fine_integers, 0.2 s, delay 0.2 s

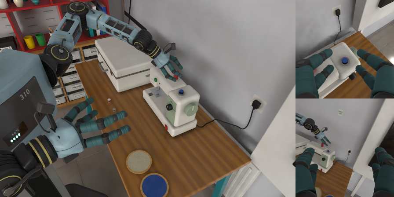R 392 19 589, 43 90 -7, 87 -39 29, 112, tips 19 -66 131, 19 66 131, -19 66 131, -19 -66 131. L 473 523 391, 72 12 -68, 17 -99 0, 46, tips 19 31 131, 19 -31 131, -19 -31 131, -19 31 131. Camera 588 -260 937, -23 70 -67, 95 32 0
39151,1891,58876,-14882,-12894,-16758,11170,1858,-6584,13116,1857,6568,13122,-1857,6568,13122,-1857,-6568,13122,47347,52283,39064,-28095,-2400,-12258,4578,1857,3087,13123,1857,-3111,13143,-1857,-3086,13114,-1857,3097,13092

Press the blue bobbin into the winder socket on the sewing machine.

done
